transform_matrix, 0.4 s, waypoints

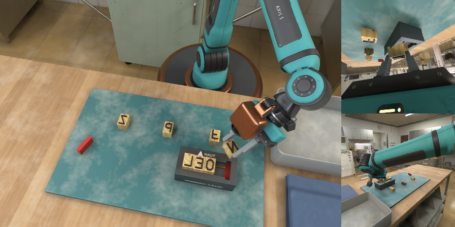R 707 154 106, 46 -56 -69, 74 67 -5, 39. Camera 1080 98 745, -54 -17 -82, -30 95 1
matrix: -0.485 0.743 0.461 0.707 0.490 0.668 -0.560 0.154 -0.724 -0.046 -0.688 0.106; gripper: 0.039

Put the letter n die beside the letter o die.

matrix: -0.302 0.923 0.238 0.728 0.620 0.380 -0.687 0.152 -0.724 -0.060 -0.687 0.108; gripper: 0.000
